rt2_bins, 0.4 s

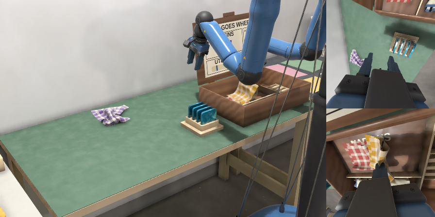R 476 -174 909, 0 20 -98, 0 -98 -20, 2. L 468 207 1089, 28 0 -96, -96 1 -28, 45. Base. Camera -860 1344 1678, 73 -53 -42, -59 -81 -1

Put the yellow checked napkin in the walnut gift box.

0 128 104 106 164 129 128 246 128 128 128 128 128 128 133 128 128 128
